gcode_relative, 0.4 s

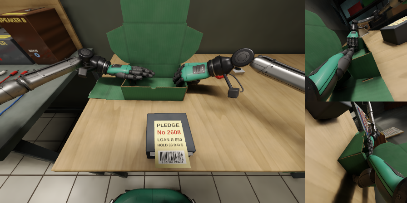R 594 -131 24, 44 16 -88, -3 99 16, 4, tips 13 39 122, 21 58 125, 4 59 124, -12 60 121, -27 62 109. L 592 81 12, -15 -46 -88, -11 89 -44, 27, tips 48 -106 74, 27 -143 97, 4 -153 102, -18 -145 98, -40 -123 84. Base. Head 0 30. Camera 233 -1 332, 65 0 -76, 0 -100 0

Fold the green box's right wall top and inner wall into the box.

T1 G91 G1 X0.3 Y0.1 Z6.1 A-3.4 B14.8 C-0.4 S0.0
T1 M100 (thumb) -0.5 -6.8 2.6
T1 M100 (index) 0.3 2.9 1.2
T1 M100 (middle) -0.1 2.4 1.8
T2 G91 G1 X0.0 Y0.0 Z0.0 A0.0 B0.0 C0.0 S28.4
T2 M100 (little) 0.7 0.9 0.5
